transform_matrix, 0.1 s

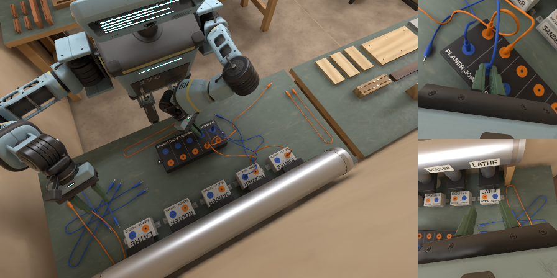R 528 -355 290, 61 10 -78, 16 -99 0, 46. L 359 57 72, 50 37 -78, 60 -80 0, 10. Base. Camera 725 -95 935, -34 19 -92, 45 89 2
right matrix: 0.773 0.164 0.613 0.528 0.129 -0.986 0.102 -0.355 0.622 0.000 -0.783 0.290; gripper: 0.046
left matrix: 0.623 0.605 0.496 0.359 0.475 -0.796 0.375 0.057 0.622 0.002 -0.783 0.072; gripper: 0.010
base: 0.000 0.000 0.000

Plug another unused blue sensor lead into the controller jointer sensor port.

right matrix: 0.773 0.164 0.613 0.528 0.129 -0.986 0.102 -0.355 0.621 0.000 -0.783 0.290
left matrix: 0.630 0.603 0.489 0.358 0.475 -0.798 0.371 0.057 0.614 -0.001 -0.789 0.059; gripper: 0.000
